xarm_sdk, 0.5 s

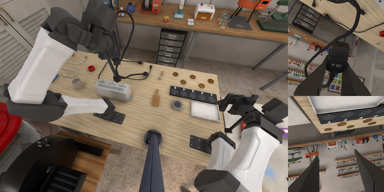R 279 -326 128, 87 19 -45, -22 98 -2, 75. L 252 270 307, 75 20 -62, -38 91 -16, 32. Camera -96 20 629, 49 15 -86, 30 -95 0
right.set_servo_cartesian([278.6, -326.3, 127.6, -177.5, 63.1, -165.0])
right.set_gripper_position(850)
left.set_servo_cartesian([251.8, 269.8, 306.7, -165.7, 49.9, -146.4])
left.set_gripper_position(365)

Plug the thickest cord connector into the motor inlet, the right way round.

left.set_servo_cartesian([262.3, 267.7, 271.8, -179.7, 45.2, -171.4])
left.set_gripper_position(252)
